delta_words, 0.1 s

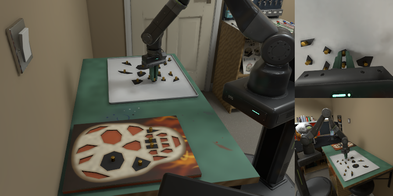R 29 541 1113, 0 100 0, -85 0 -53, 11. Base. Camera 571, 0 51 86, 100 0 0

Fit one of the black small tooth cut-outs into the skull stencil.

R right 1 up 19 near 9 ccw 3 close 10 B500500500
